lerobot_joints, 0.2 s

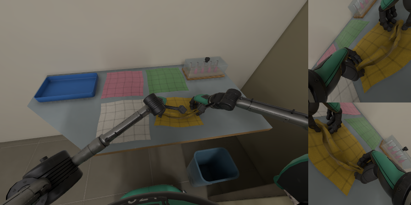R joints 29 72 -52 111 44 -40 35, 460 -291 15, 1 0 -100, 97 24 1, 27, tips 15 28 123, 21 70 125, 4 71 125, -13 66 122, -28 68 109. L joints 38 6 -61 88 7 -71 43, 473 -108 14, 2 -1 -100, -94 35 -2, 26, tips 16 -31 122, 21 -71 125, 4 -72 124, -12 -73 121, -28 -75 109. Torso joints 306. Base. Head -9 46. Camera 107 -12 539, 64 -10 -76, -15 -99 1
{"right_j1.pos": 29.3, "right_j2.pos": 72.1, "right_j3.pos": -52.2, "right_j4.pos": 110.8, "right_j5.pos": 43.6, "right_j6.pos": -39.7, "right_j7.pos": 34.6, "right_grip.pos": 28, "right_thumb_x.pos": 15.4, "right_thumb_y.pos": 28.4, "right_thumb_z.pos": 123.3, "right_index_x.pos": 20.8, "right_index_y.pos": 69.9, "right_index_z.pos": 125.3, "right_middle_x.pos": 4.2, "right_middle_y.pos": 71.2, "right_middle_z.pos": 124.9, "right_ring_x.pos": -12.6, "right_ring_y.pos": 65.8, "right_ring_z.pos": 121.7, "right_little_x.pos": -28.1, "right_little_y.pos": 67.8, "right_little_z.pos": 109.3, "left_j1.pos": 38.1, "left_j2.pos": 5.5, "left_j3.pos": -60.8, "left_j4.pos": 87.7, "left_j5.pos": 7.4, "left_j6.pos": -71.1, "left_j7.pos": 43.1, "left_grip.pos": 27, "left_thumb_x.pos": 16.2, "left_thumb_y.pos": -30.9, "left_thumb_z.pos": 122.1, "left_index_x.pos": 21.1, "left_index_y.pos": -71.0, "left_index_z.pos": 124.7, "left_middle_x.pos": 4.1, "left_middle_y.pos": -72.3, "left_middle_z.pos": 124.3, "left_ring_x.pos": -12.4, "left_ring_y.pos": -72.8, "left_ring_z.pos": 121.4, "left_little_x.pos": -27.6, "left_little_y.pos": -75.0, "left_little_z.pos": 109.5, "t1.pos": 306.5, "forward.pos": 0.0, "left.pos": 0.0, "turn_left.pos": 0.0, "pan.pos": -8.6, "tilt.pos": 45.9}

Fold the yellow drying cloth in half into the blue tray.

{"right_j1.pos": 29.2, "right_j2.pos": 72.0, "right_j3.pos": -52.3, "right_j4.pos": 110.5, "right_j5.pos": 43.5, "right_j6.pos": -39.5, "right_j7.pos": 34.5, "right_grip.pos": 32, "right_thumb_x.pos": 15.2, "right_thumb_y.pos": 26.2, "right_thumb_z.pos": 123.9, "right_index_x.pos": 21.0, "right_index_y.pos": 70.2, "right_index_z.pos": 124.9, "right_middle_x.pos": 4.2, "right_middle_y.pos": 71.3, "right_middle_z.pos": 124.8, "right_ring_x.pos": -12.6, "right_ring_y.pos": 66.5, "right_ring_z.pos": 121.8, "right_little_x.pos": -28.0, "right_little_y.pos": 68.1, "right_little_z.pos": 109.2, "left_j1.pos": 38.1, "left_j2.pos": 5.5, "left_j3.pos": -60.8, "left_j4.pos": 87.6, "left_j5.pos": 7.4, "left_j6.pos": -71.1, "left_j7.pos": 43.1, "left_grip.pos": 29, "left_thumb_x.pos": 15.5, "left_thumb_y.pos": -26.4, "left_thumb_z.pos": 123.6, "left_index_x.pos": 21.1, "left_index_y.pos": -69.3, "left_index_z.pos": 124.6, "left_middle_x.pos": 4.0, "left_middle_y.pos": -70.1, "left_middle_z.pos": 125.1, "left_ring_x.pos": -12.4, "left_ring_y.pos": -66.8, "left_ring_z.pos": 121.4, "left_little_x.pos": -27.6, "left_little_y.pos": -69.2, "left_little_z.pos": 109.3, "t1.pos": 306.3, "forward.pos": 0.0, "left.pos": 0.0, "turn_left.pos": 0.0, "pan.pos": -8.7, "tilt.pos": 45.9}
